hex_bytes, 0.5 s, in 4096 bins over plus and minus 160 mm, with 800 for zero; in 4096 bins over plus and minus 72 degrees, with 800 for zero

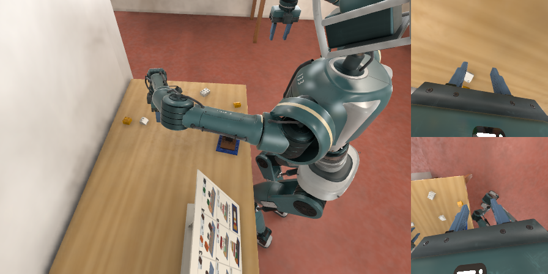R 332 506 958, -1 100 1, 100 0 7, 50. L -196 735 691, -10 99 0, 3 1 -100, 52. Base. Camera 815, 1 79 61, 100 -2 0

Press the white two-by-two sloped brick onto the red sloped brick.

8008008008008008008A94456FD980849771A0585E800800800
